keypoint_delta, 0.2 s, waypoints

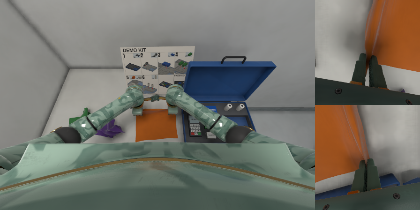R 79 672 313, 1 99 13, 1 -13 99, 2. L -102 668 305, 0 99 13, 0 13 -99, 8. Base. Head 0 63. Camera 734, 0 89 45, 100 0 0

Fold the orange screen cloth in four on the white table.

R501493479500499518500499509 L501492476500500518500498509 B500500500
